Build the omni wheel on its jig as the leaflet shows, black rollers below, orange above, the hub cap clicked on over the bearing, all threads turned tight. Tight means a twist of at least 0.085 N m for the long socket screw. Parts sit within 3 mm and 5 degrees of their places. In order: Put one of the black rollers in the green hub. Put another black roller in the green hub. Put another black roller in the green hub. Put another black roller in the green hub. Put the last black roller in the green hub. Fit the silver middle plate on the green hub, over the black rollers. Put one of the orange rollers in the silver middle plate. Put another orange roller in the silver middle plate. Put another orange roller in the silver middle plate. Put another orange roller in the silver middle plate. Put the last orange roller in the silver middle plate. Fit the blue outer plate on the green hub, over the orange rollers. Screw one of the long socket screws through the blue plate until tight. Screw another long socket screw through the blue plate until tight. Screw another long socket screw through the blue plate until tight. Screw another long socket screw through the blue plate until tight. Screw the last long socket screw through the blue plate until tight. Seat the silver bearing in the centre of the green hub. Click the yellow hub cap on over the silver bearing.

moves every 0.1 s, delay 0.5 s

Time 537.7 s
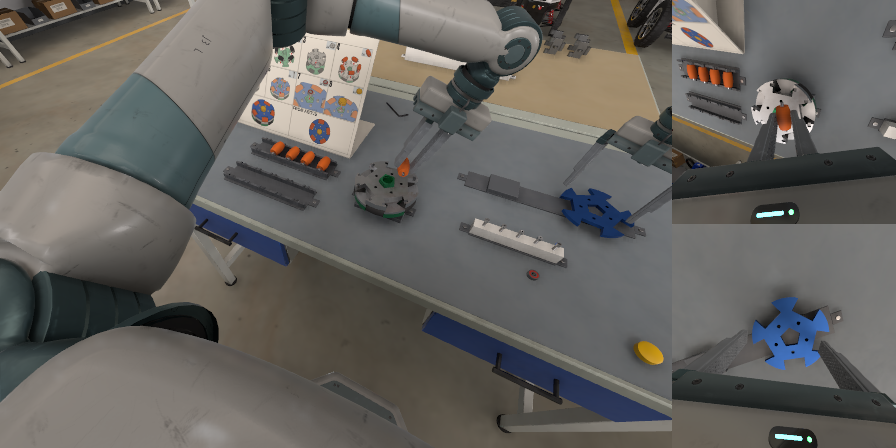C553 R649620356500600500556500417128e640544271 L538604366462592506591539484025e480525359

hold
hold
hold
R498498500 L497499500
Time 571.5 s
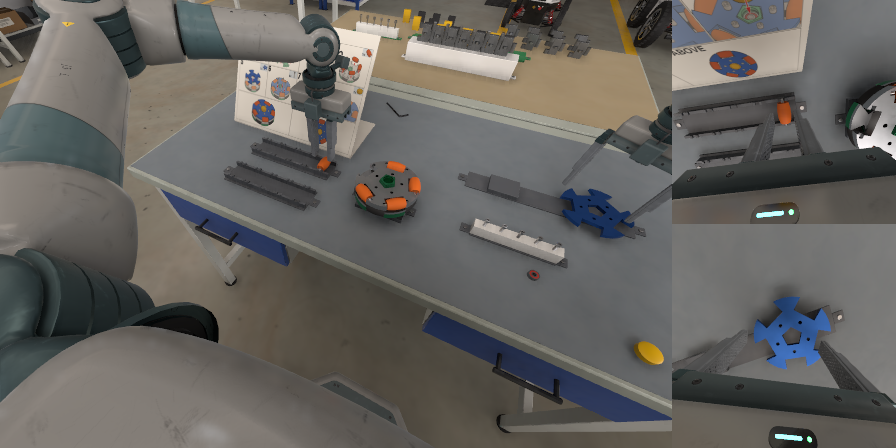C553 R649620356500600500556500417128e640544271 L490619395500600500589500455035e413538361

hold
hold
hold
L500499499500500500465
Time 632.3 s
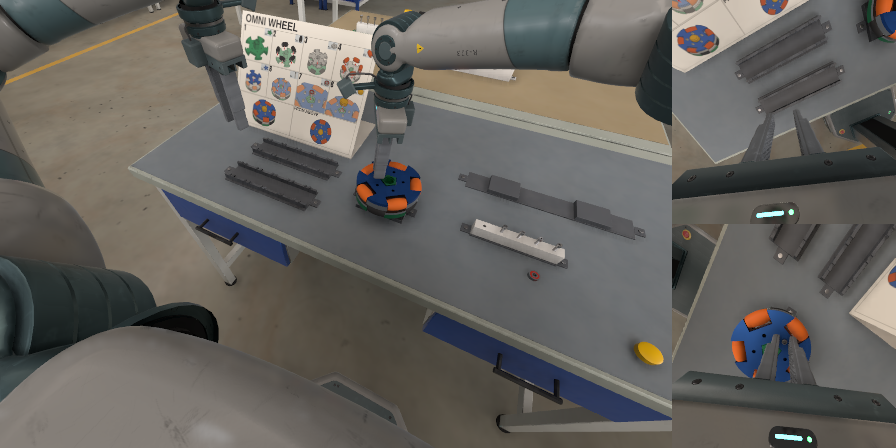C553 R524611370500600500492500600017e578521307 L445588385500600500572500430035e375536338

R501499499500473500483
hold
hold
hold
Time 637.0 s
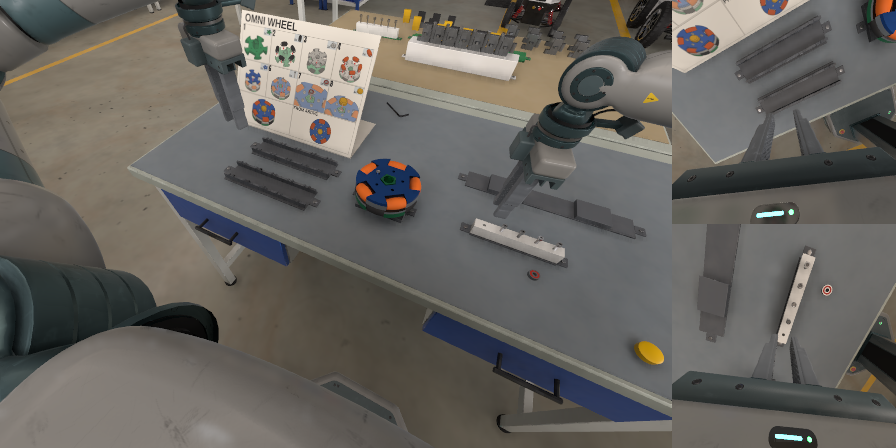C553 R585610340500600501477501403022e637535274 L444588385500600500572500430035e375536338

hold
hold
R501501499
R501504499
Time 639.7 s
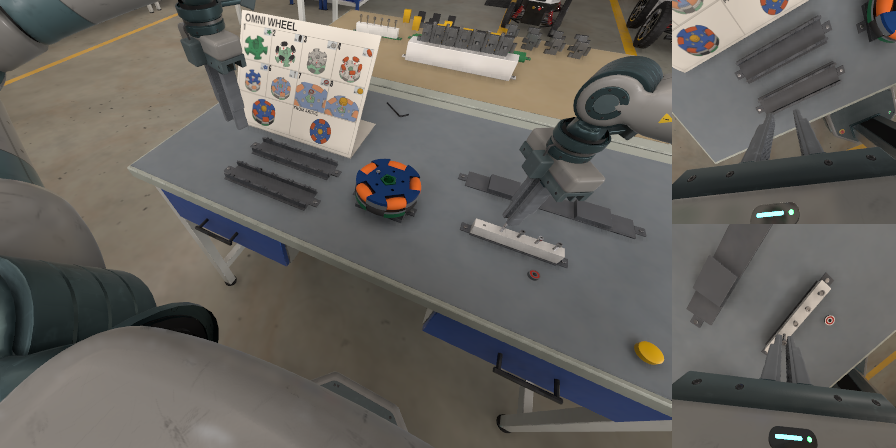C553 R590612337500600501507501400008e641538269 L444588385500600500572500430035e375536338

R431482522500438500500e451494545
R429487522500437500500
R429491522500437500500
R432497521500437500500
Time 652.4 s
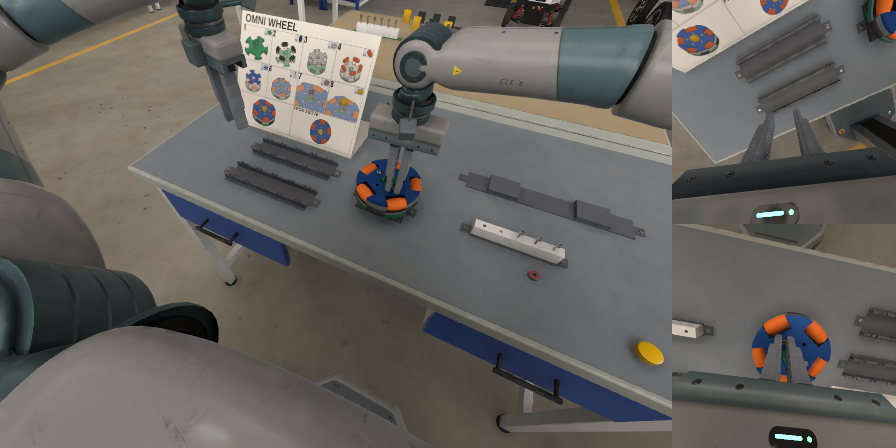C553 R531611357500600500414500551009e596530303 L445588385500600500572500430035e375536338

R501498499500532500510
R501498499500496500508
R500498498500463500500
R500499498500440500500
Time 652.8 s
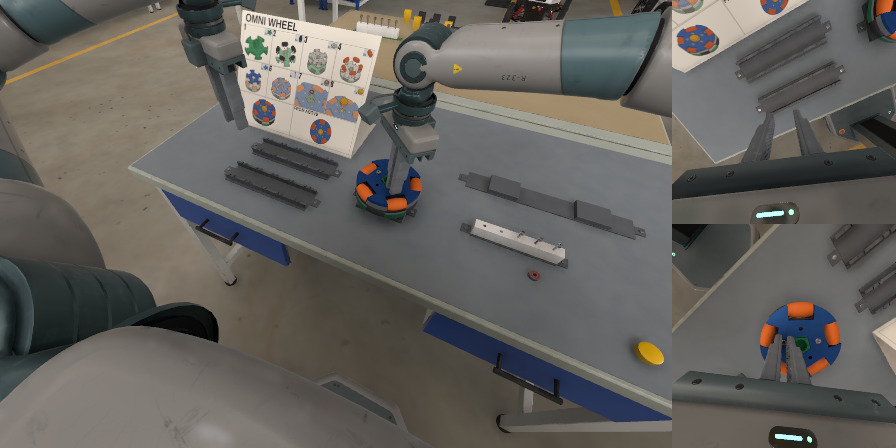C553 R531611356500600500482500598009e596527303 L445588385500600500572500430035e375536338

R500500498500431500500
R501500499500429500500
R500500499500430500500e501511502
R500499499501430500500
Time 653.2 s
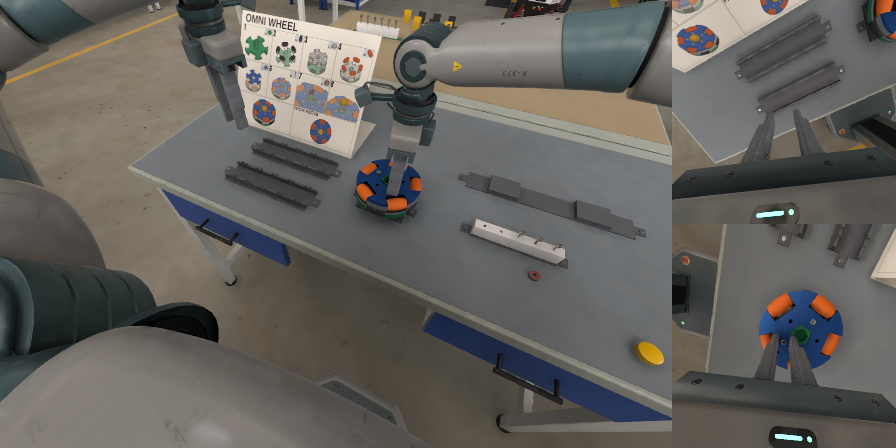C553 R531611357500600500528500596018e595524303 L445588385500600500572500430035e375536338

R500499499501430500500
R501499498500430500500
R501499498500430499500
R501500499500430500500
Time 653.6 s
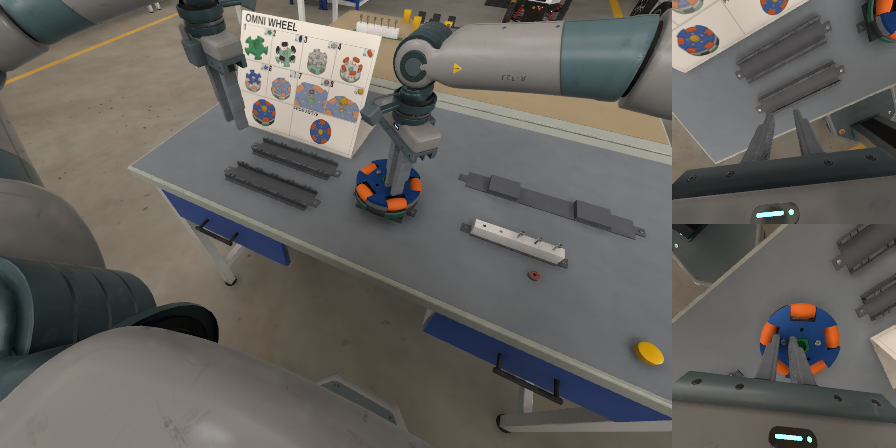C553 R531611356500600500455500589017e596528303 L445588385500600500572500430035e375536338

R500499499500430500500
R500499499500430500500
R500499498500430500500
R500499498500429500500
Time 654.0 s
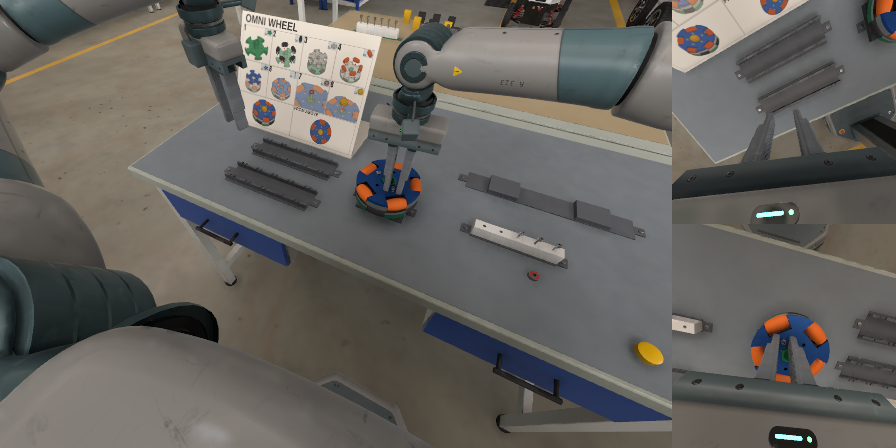C553 R531611357500600500404500527017e597532303 L445588385500600500572500430035e375536338

R501499499500429500500
R501500499500430500500
R500500499500430500500
R500499499500430500500
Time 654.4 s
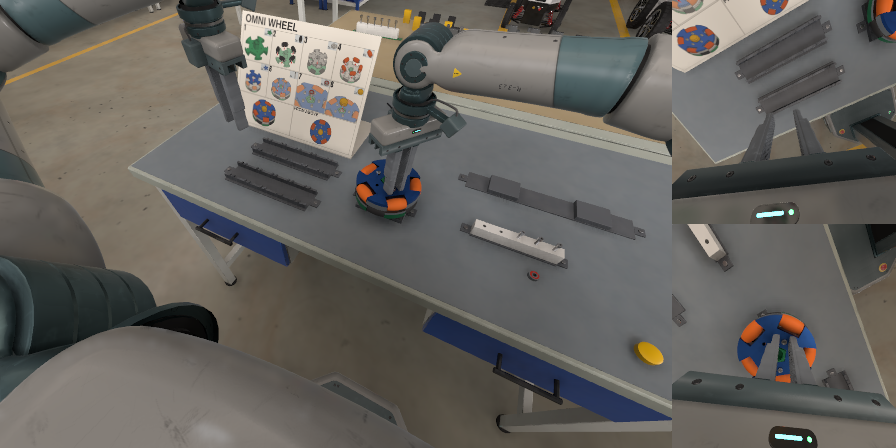C553 R531611357500600500415500448017e597535304 L445588385500600500572500430035e375536338

R500499499500430500500
R500499499500430500500
R500499498500430500500e498502501
R501499498500429500500
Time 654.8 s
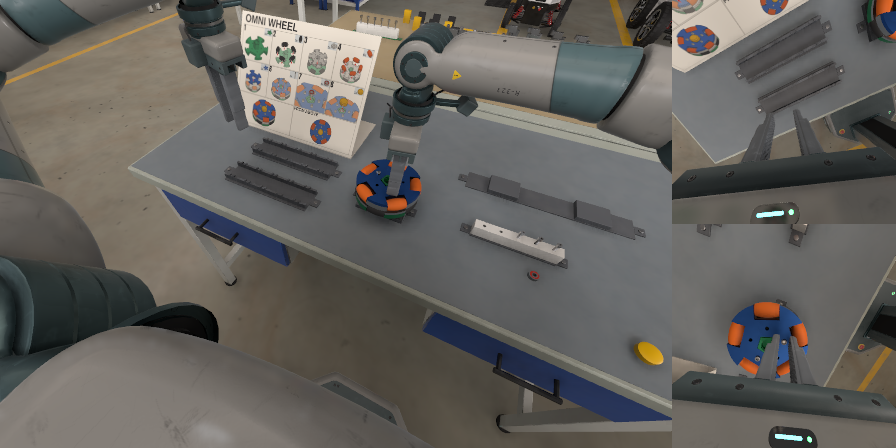C553 R531611357500600500482500402017e598538304 L445588385500600500572500430035e375536338

R501499498500430499500
R500499498500430500500
R500499499500430500500
R500499499500429500500
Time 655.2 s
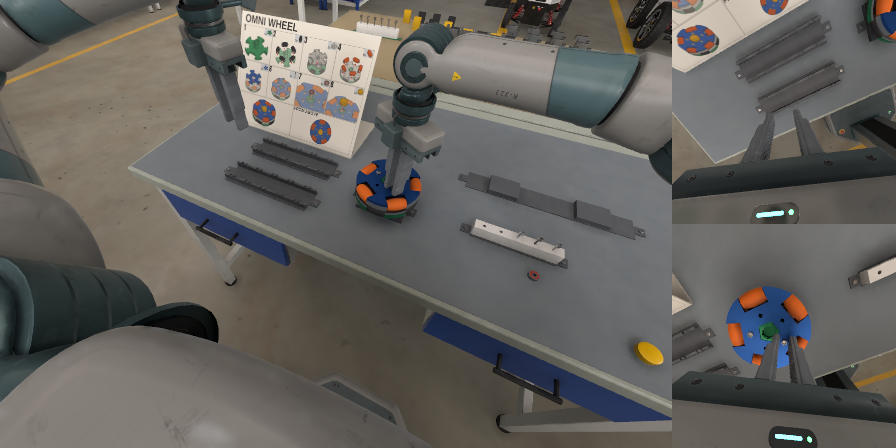C553 R531611357500600500560500420017e598541304 L445588385500600500572500430035e375536338

R501499499501430500500
R500499499501446500500
R501499499501468500483
hold
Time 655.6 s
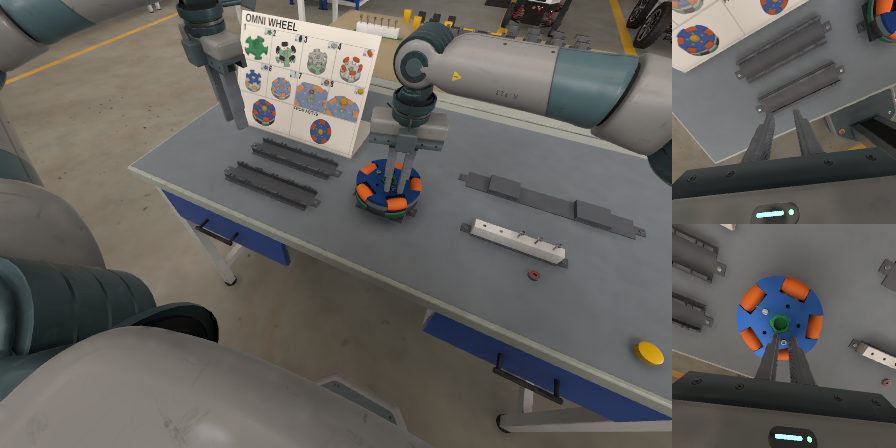C553 R531611356500600500600500490017e598541304 L445588385500600500572500430035e375536338

hold
R501499498500501500500
hold
hold
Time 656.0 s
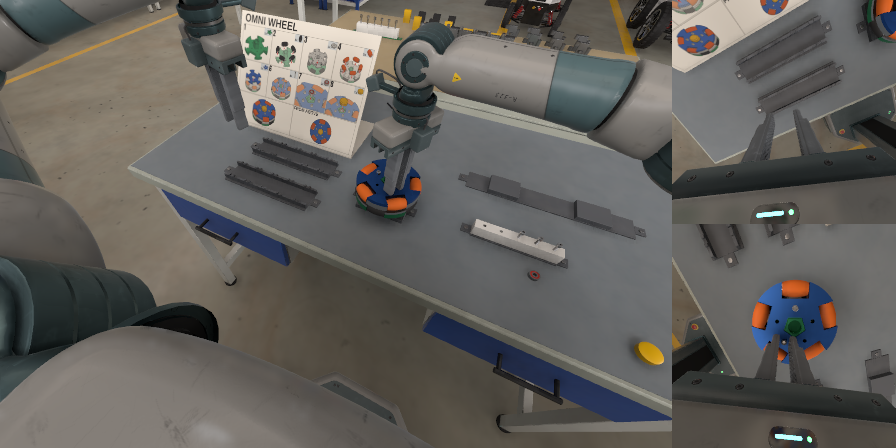C553 R531611357500600500577500564017e599543304 L445588385500600500572500430035e375536338

hold
R500499498500524500500
R500499498500547500500
R500499498500566500500
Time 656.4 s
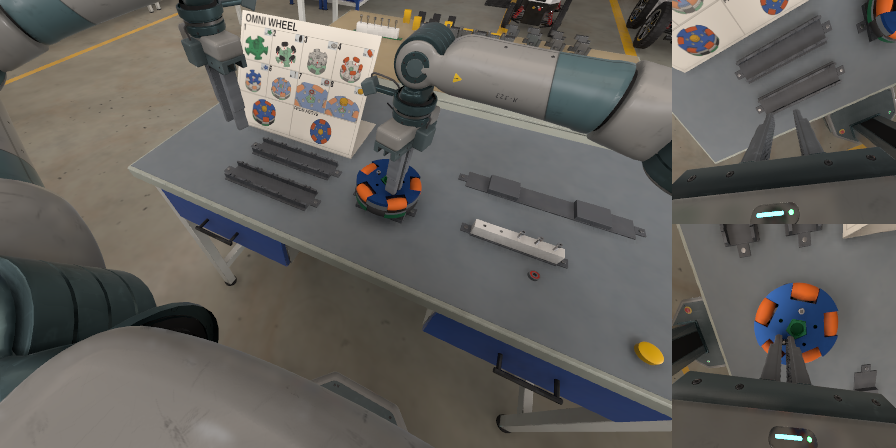C553 R531611357499600500569500572008e599543304 L445588385500600500572500430035e375536338

R500499498500570500500
R500499498500572500500
R500499498500572501500e497495501
R500499498500572501500
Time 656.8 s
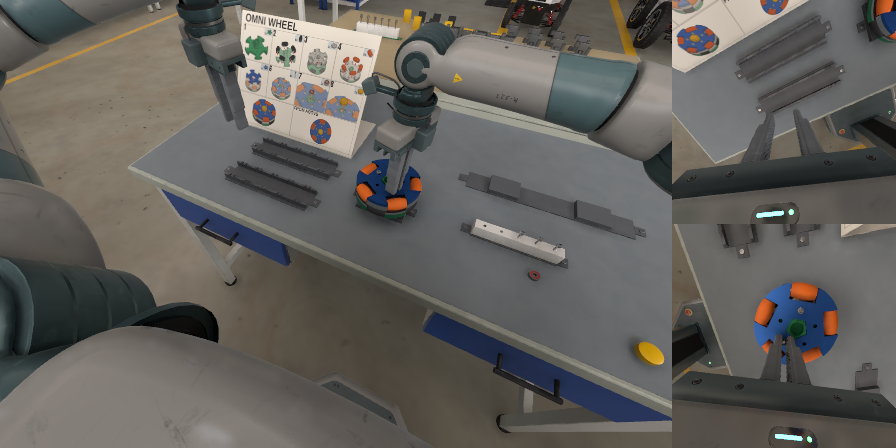C553 R531611357499600501573500568008e599543304 L445588385500600500572500430035e375536338

R500499498500572501500
R500499498500572501500
R500499498500572501500
R500499499500572501500
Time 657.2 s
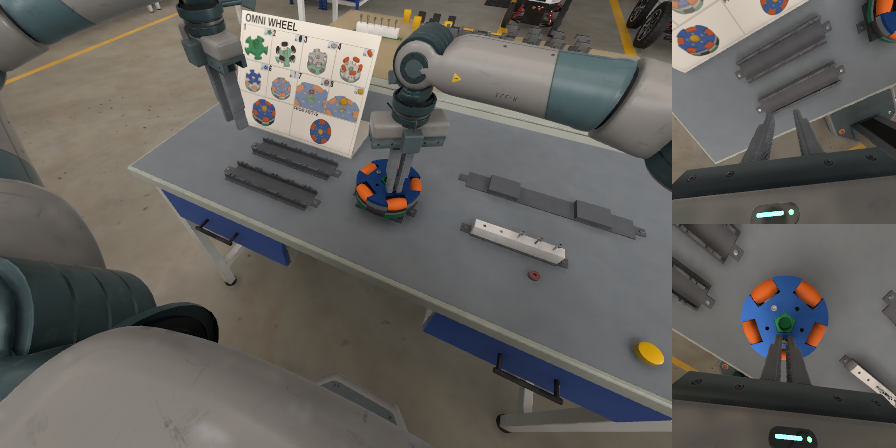C553 R531611357500600501600500495008e598542304 L445588385500600500572500430035e375536338

R500499499500572501500
R500499499500572501500e498493500
R500499499501572500500
R500499499501572500500
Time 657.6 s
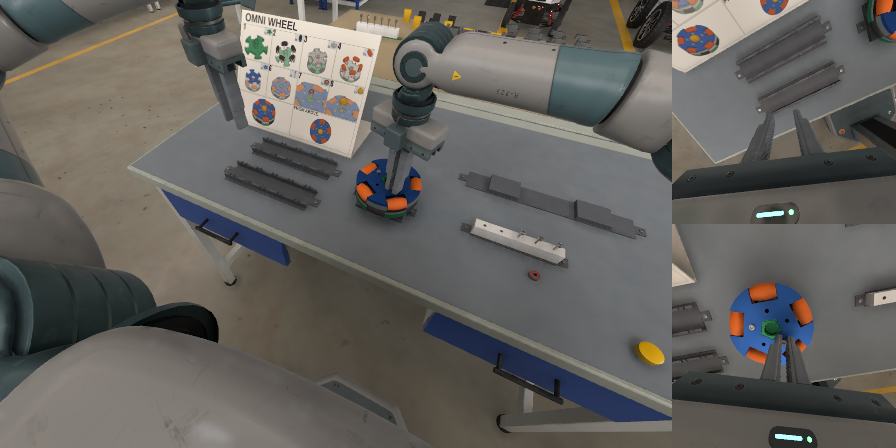C553 R531611357500600500562500421008e598539304 L445588385500600500572500430035e375536338

R500499499501572500500
R500499499501573501500
R500499499501573501500
R500499499500572500500
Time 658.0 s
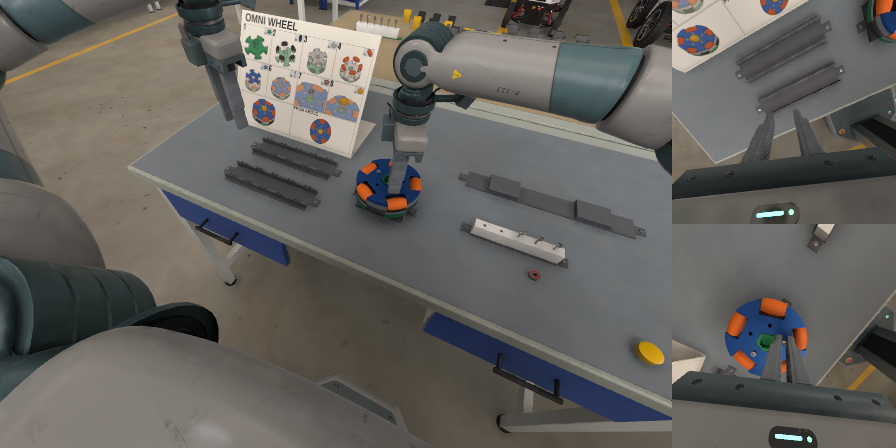C553 R531611357500600500482500402008e598538304 L445588385500600500572500430035e375536338

R500499499500572500500
R500499499500572500500e495489500
R500499499501572500500
R500499499501572500500
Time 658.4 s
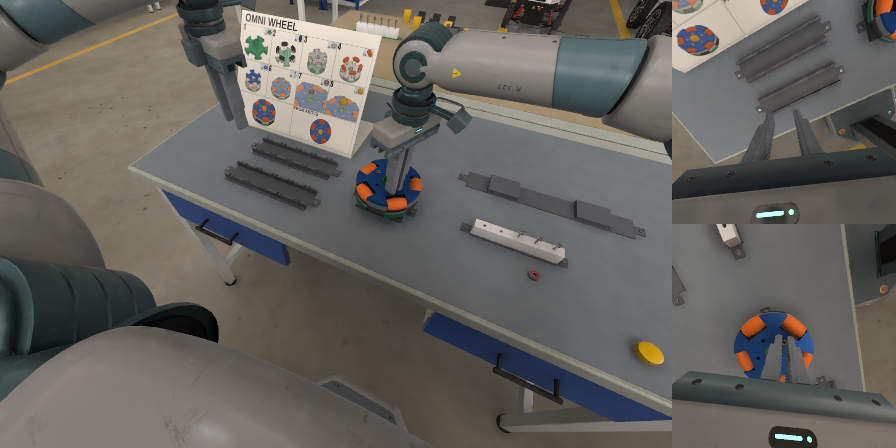C553 R531611357500600500414500449008e597535304 L445588385500600500572500430035e375536338

R501499499501572500500
R501499499500572501500
R501499499500572501500
R501499499500572500500
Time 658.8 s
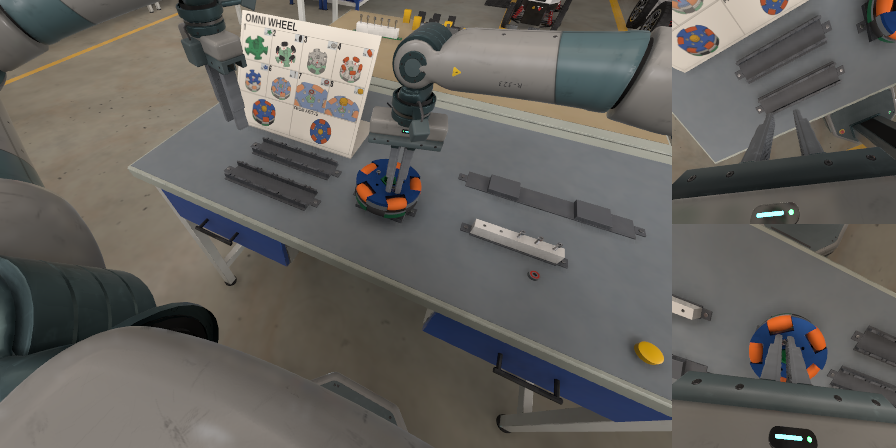C553 R531611357500600500405500532008e597532304 L445588385500600500572500430035e375536338

R501499499500556500500
R501498499500533500510
R501498499500496500509
R500499498500462500500
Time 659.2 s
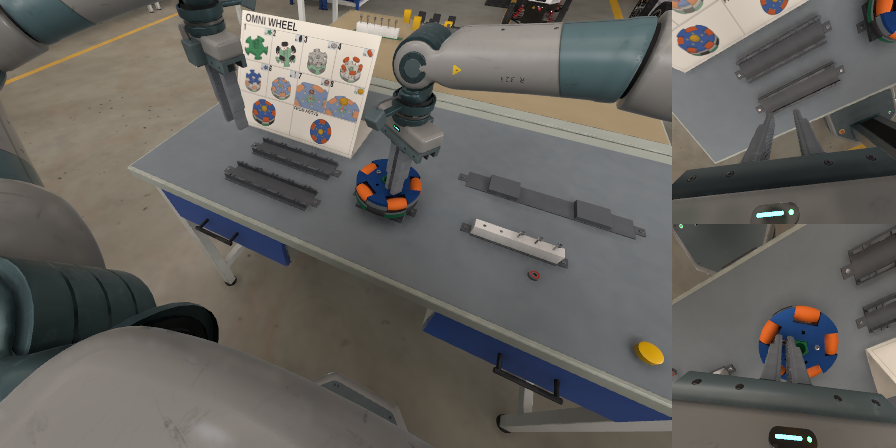C553 R531611357500600500462500592008e596528303 L445588385500600500572500430035e375536338

R500499498500440499500
R500500498500431499500
R500499499501430500500
R500499499500430500500
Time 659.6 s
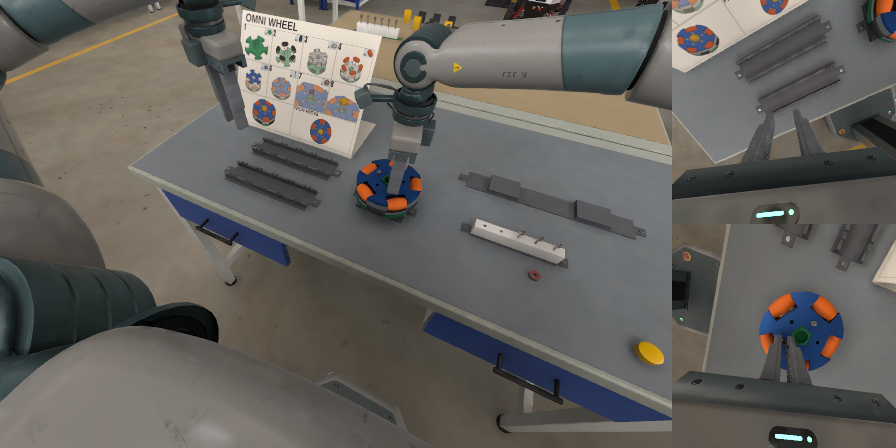C553 R531611357500600500529500596018e595525303 L445588385500600500572500430035e376536338

R501499499500430500500
R501499499500430500500
R501499499500429500500
R500500498500429500500e501509501
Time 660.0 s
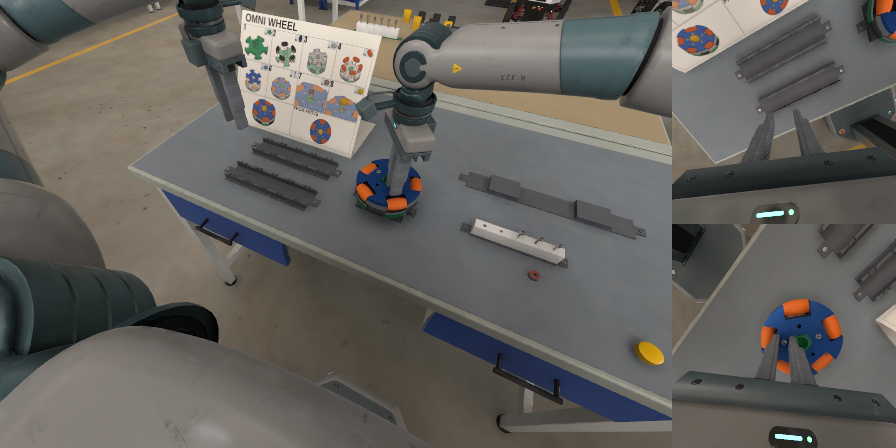C553 R531611356500600500475500597017e596528303 L445588385500600500572500430035e375536338

R500499498500430500500
R500499498500430500500
R500499499500430500500
R501500499500430500500
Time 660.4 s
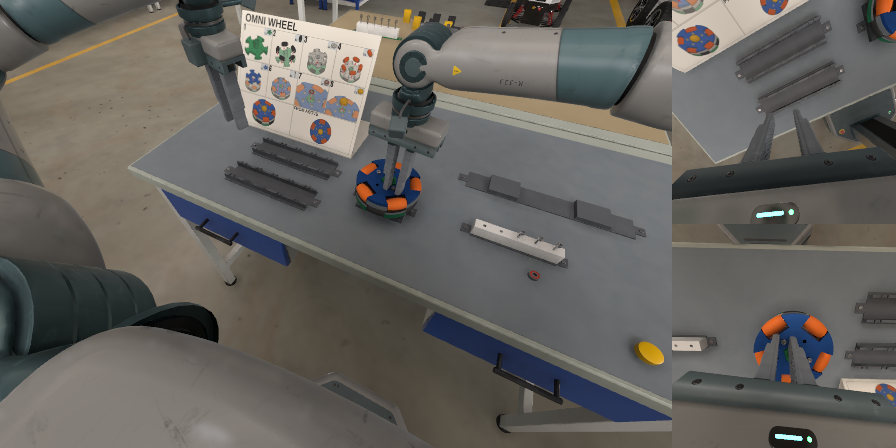C553 R531611357500600500412500547017e597532304 L445588385500600500572500430035e375536338

R501499499500430500500
R501499499500430500500
R500499499500430500500
R500499498500430500500
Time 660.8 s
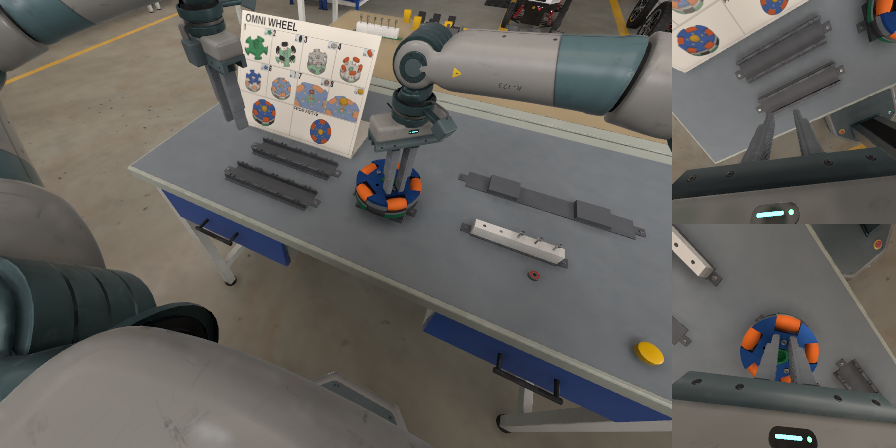C553 R531611356500600500406500466017e597535304 L445588385500600500572500430035e375536338

R500499498500430500500
R500499499500429500500
R500499499500429500500
R500499499500430500500
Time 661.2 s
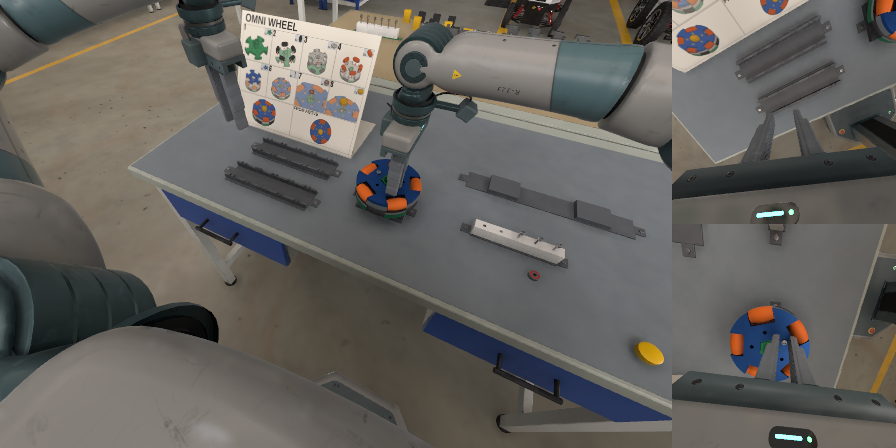C553 R531611357500600500461500408017e598538304 L445588385500600500572500430035e375536338

R501500498500430500500e500503500
R501500498500430500500
R501499499500430500500
R500499499500430499500
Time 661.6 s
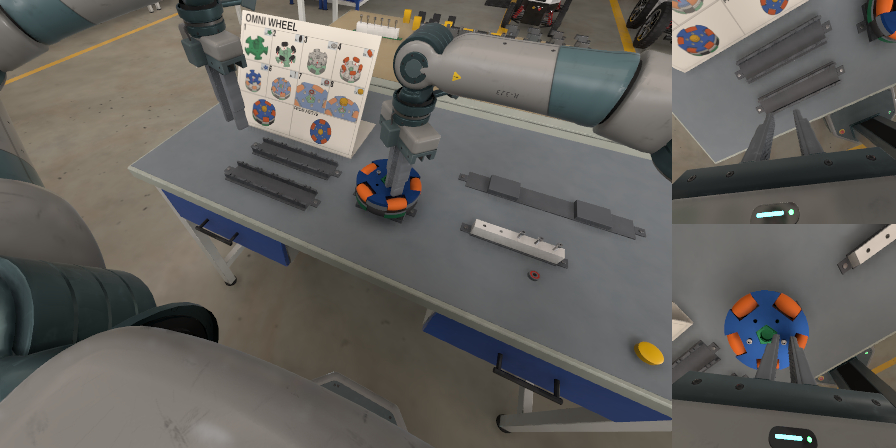C553 R531611357500600500542500409017e598540304 L445588385500600500572500430035e375536338

R500499499500430499500
R500499499501430500500
R500499499500446500500
R501499498500468500483
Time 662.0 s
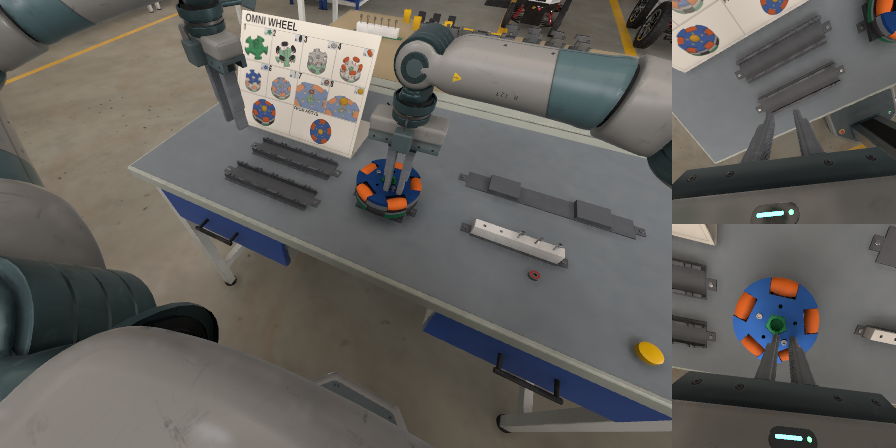C553 R531611357500600500595500470017e599541304 L445588385500600500572500430035e375536338

hold
hold
hold
R500499498500524500500
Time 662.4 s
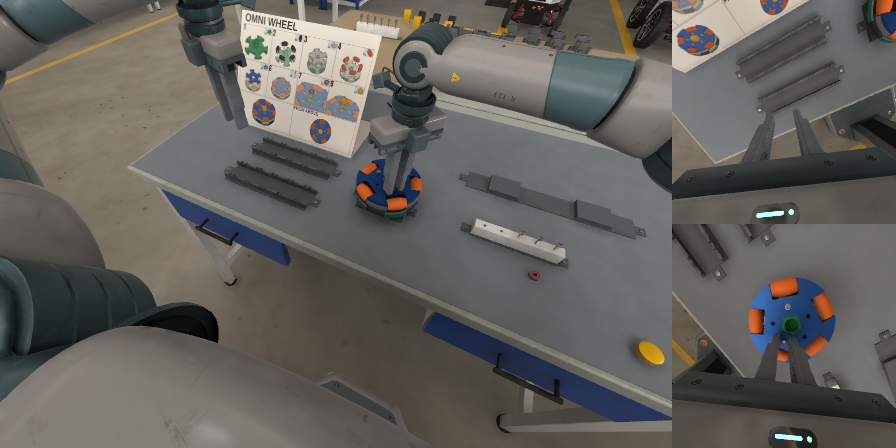C553 R531611357500600500587500550017e598542304 L445588385500600500572500430035e375536338

R500499498500548500500
R500499498500566500500
R500499498500571500500
R500499498500572500500
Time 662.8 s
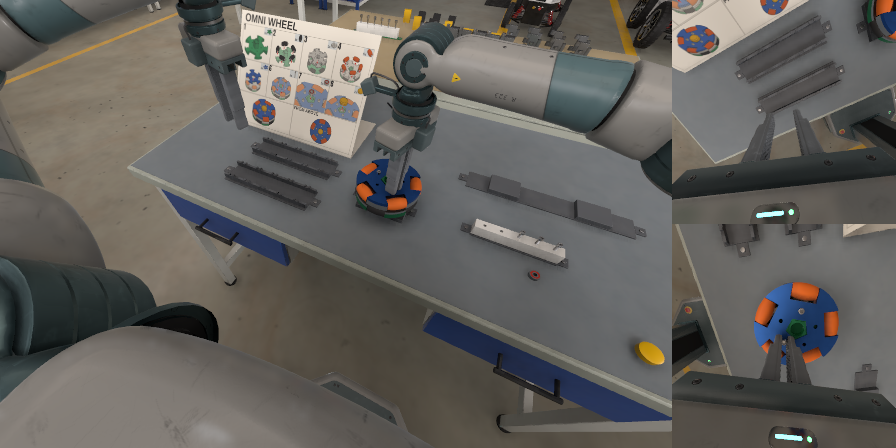C553 R531611357500600500569500572009e598543304 L445588385500600500572500430035e375536338

R500499498500572500500
R500499498500572500500e498493500
R500499498501572500500
R500499498501572500500
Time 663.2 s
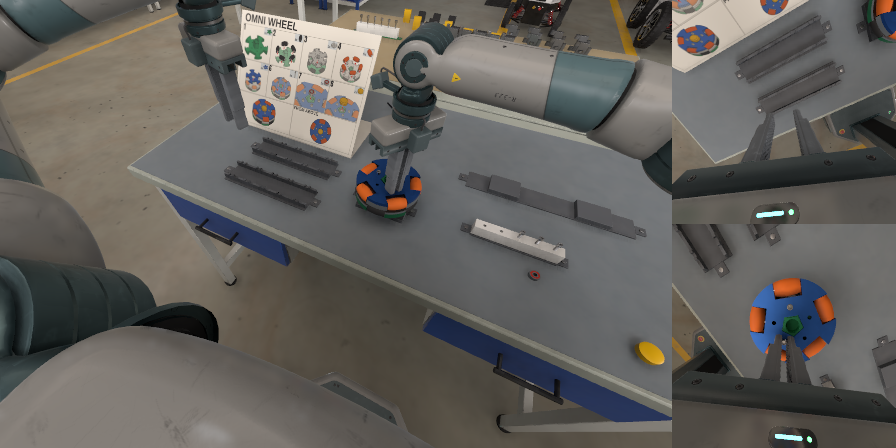C553 R531611357500600500593500537009e598543304 L445588385500600500572500430035e375536338

R500499498500572500500
R500499499500572501500
R500499499500572501500
R500499499501572501500
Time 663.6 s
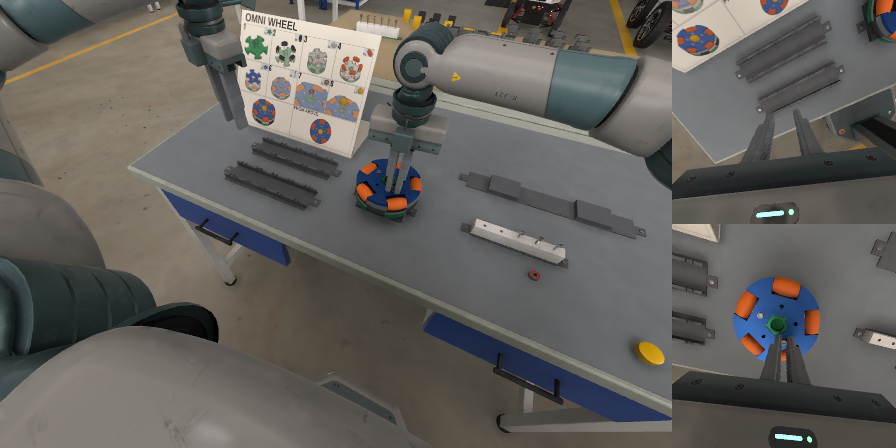C553 R531611356500600500589500454009e598541304 L445588385500600500572500430035e375536338

R500499499501573501500
R500499499501573500500
R500499499500572500500
R500498499500572500500
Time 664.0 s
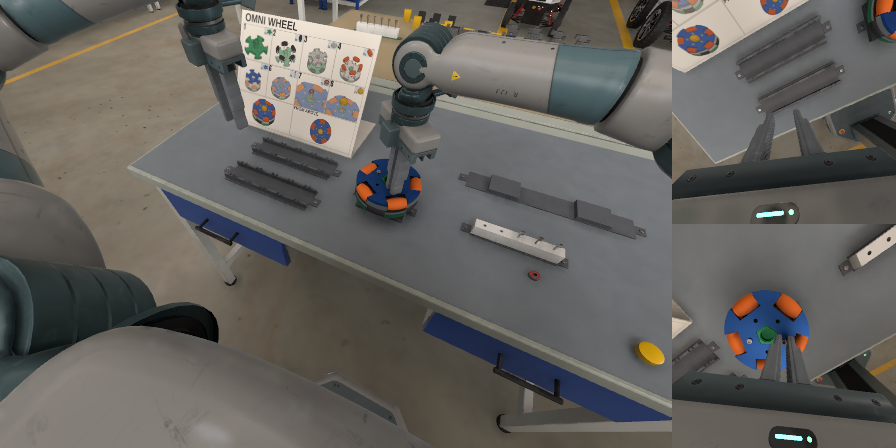C553 R531611356500600500524500403009e598539304 L445588385500600500572500430035e375536338

R500498499501572500500e497491500
R500498499501572500500
R500498499501572500500
R500498499501572500500
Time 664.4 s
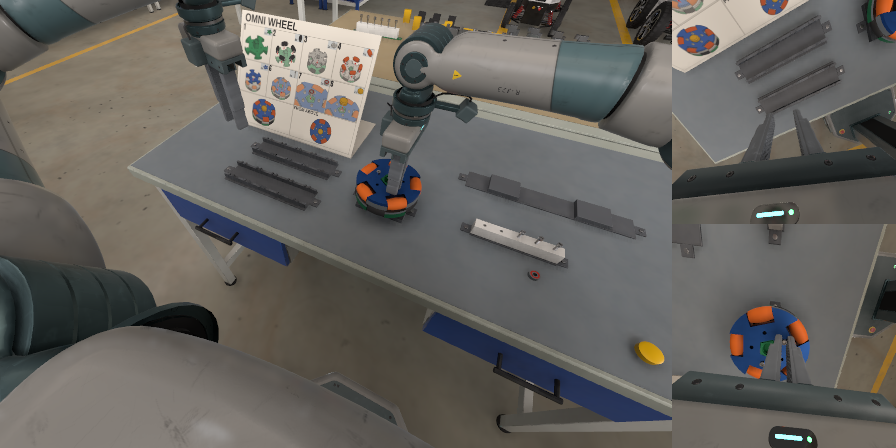C553 R531611357500600500442500418009e598537304 L445588385500600500572500430035e375536338

R500498499501572500500
R500498499501572500500e496488499
R500498499500573501500
R501498499500573501500
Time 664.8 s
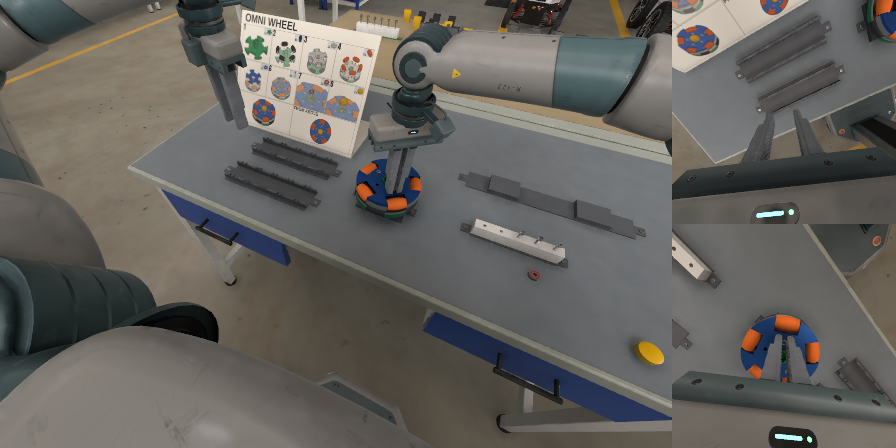C553 R531611356500600500401500490009e597534304 L445588385500600500572500430035e375536338

R501498499500572501500
R501498499500571500500
R501498499500555500500
R501498499500533499510
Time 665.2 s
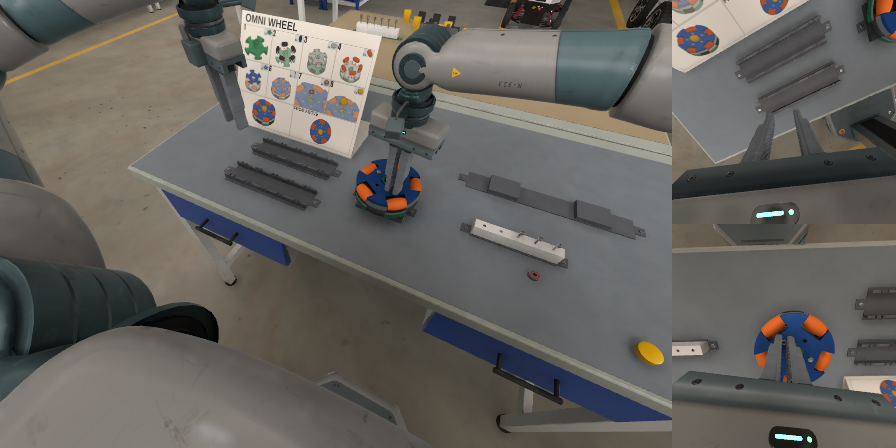C553 R531611356500600500427500568009e596531304 L445588385500600500572500430035e375536338

R501498499500496499508
R500498498500463500500
R500500498500440500500
R500500498500431500500
